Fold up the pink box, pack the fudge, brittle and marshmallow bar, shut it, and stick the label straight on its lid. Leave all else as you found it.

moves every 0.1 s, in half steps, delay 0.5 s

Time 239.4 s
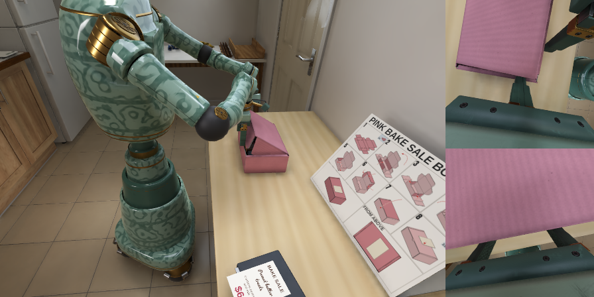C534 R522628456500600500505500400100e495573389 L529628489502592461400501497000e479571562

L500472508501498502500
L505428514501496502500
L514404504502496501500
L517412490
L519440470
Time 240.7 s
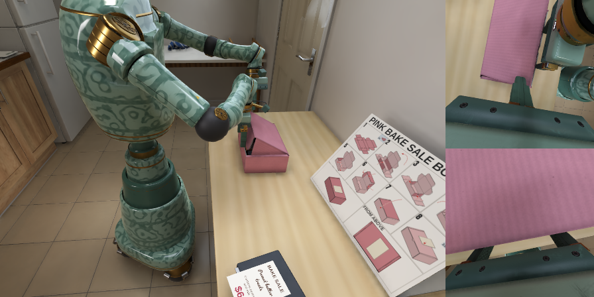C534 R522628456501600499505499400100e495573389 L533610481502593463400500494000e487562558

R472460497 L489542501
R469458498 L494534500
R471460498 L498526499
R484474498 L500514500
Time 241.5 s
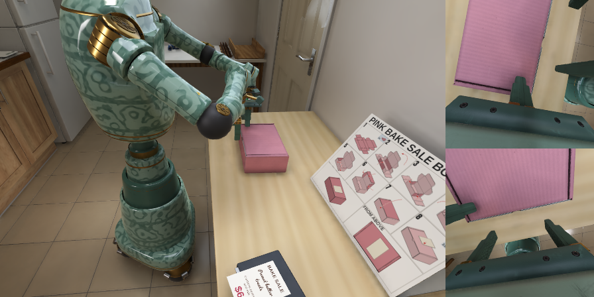C534 R514617455501600500506500400100e498568385 L529628480502593463400500494000e482571556

hold
R500496494 L498500499
R503470457e494482461 L498472499
R506442417e487460426 L499440502500500500540
R503432397e477446409 L503422511502500501540
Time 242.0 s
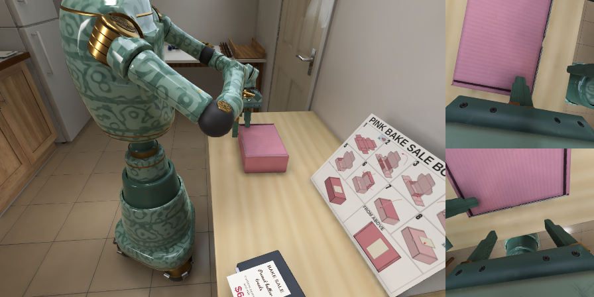C534 R513616455501600500506500400100e498567385 L529628480502593463400500494000e482571556

R504436395498498499460e468446412 L508424525504500501535
R502450407496490499500 L518428548508500500500
R499464419495478496500 L525432569514500502500
R498476425493464494500 L528432580516500502500
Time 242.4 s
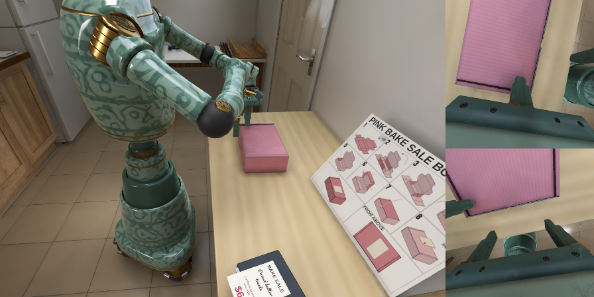C534 R514610446501600501506500400100e497563376 L529622480502593463400500494016e483569558

R497482427492452492500 L530436579514500502500
R497488427492446492500 L517460550510500501500
R497490427492446492500 L505484518
R495492428492448490500
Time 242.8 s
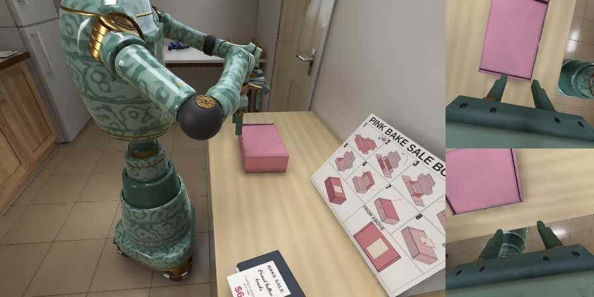C534 R515598425503600499515499401060e489553359 L533606490502595469400500494051e486557564

R495490428492446490500
R495490428491446489500
R496492431492446490500
R496492432492446490500
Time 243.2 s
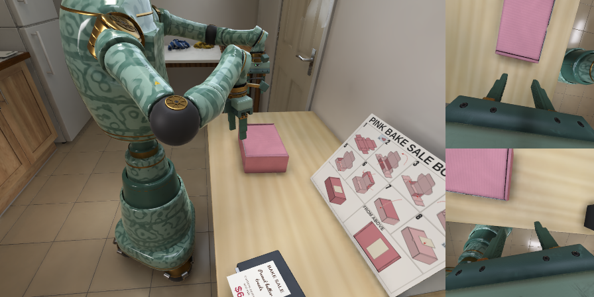C534 R514595409510599497551492415060e476549347 L537597501502597476400500494051e487550568

R494490430492446490500
R494490430492446490500
R494490432492446490500
R493490434492446490500
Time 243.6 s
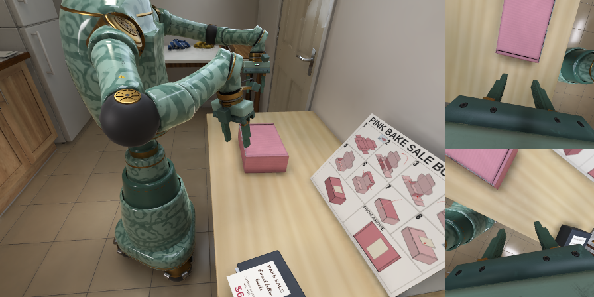C534 R513593393519598498580483443060e460540337 L537597501502597476400500494051e487549568

R491492433492444490500
R489494433494444490500
R488496430494448490500
R486498422497464489500e448478509
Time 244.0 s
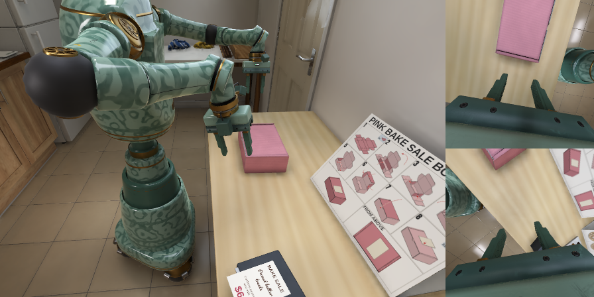C534 R512591378527596502595473481060e443522332 L537597501502597476400500494051e487549568

R481500410499480487500
R476504398502492484500
R470508388504498485500
R467508385504498485500e445526506
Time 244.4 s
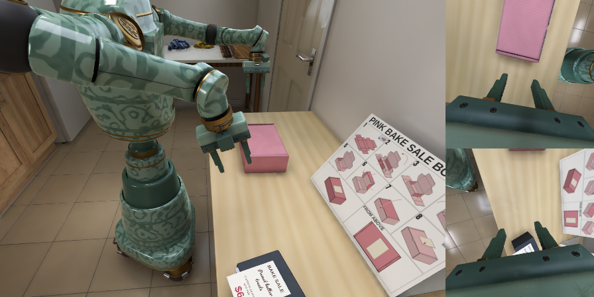C534 R510590363532594509592466522060e431509334 L537597501502597476400500494051e487549568

R465510385505498483500e449546503
R465510387505500483500
R467510385504500485500
R467508385502498484500e485580496
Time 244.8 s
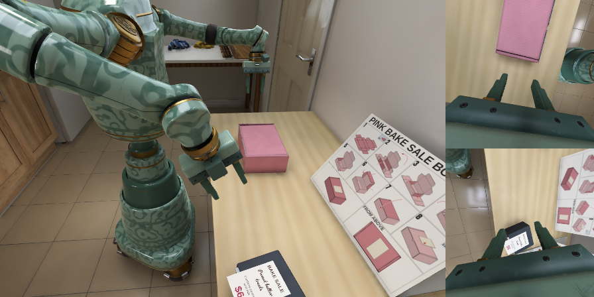C534 R505591340542590514585456528060e419508336 L537597501502597476400500494051e487549568

R467508385503500482500e490598499
R465508385504500485500e516594496
R467508394504500486500e543582495
R480504435e536548495
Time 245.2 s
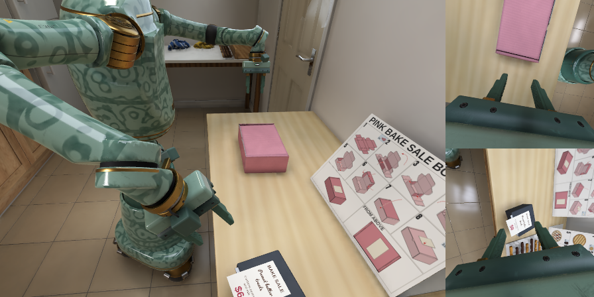C534 R497593314553583518579444526060e410519336 L537597501502597476400500494051e487550568

R494502478499500498500e515516500
hold
hold
R505528518503502490464e487540511
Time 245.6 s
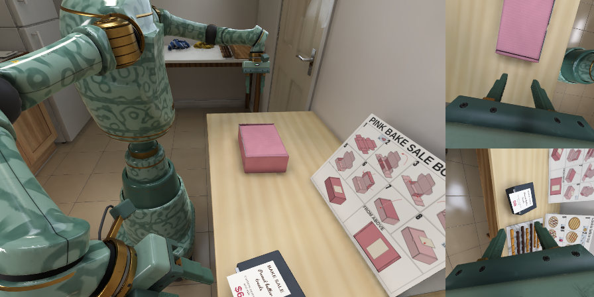C534 R489596290563575522571433524060e414540335 L537597501502597476400500494051e487549568

R515556537508500477500e482586528
R517566544510500472500e492608537
R517566546510500472500e502610546
R517566546509500474500e517606550
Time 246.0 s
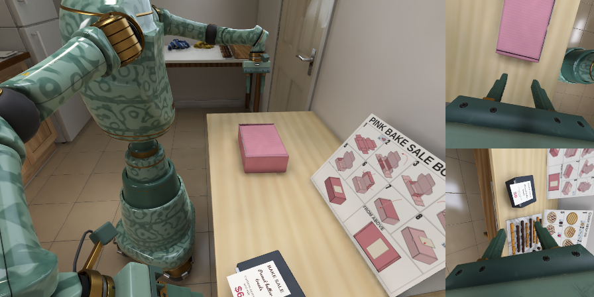C534 R489596287564574522570433524060e416542335 L537597501502597476400500494051e487549568

R515562543509500475500e521584545
R509538527504500485500 L500500500
R502512509502500494500
hold
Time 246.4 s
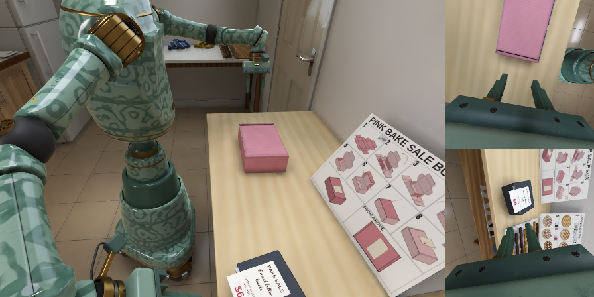C534 R492611297577558526555419519024e414563343 L537597501502597476400500494051e487550568

hold
hold
hold
R512514508501500496500
